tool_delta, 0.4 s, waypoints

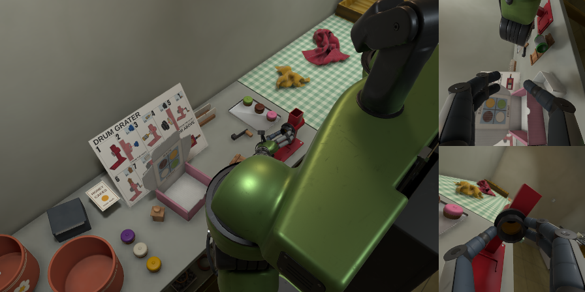R 278 1111 994, 70 0 72, 56 -62 -55, 44, tips 0 -33 145, 12 28 146, -12 28 146. L 66 1062 665, -1 18 98, 23 96 -17, 38, tips 0 28 146, 12 -27 146, -12 -27 147. Base. Camera 1232, 1 77 64, 100 -1 0

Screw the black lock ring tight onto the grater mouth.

R500500498500500429502t500500500i500501500m500501500 L500500500500500500499t500499499i500500500m500500500 B500500500
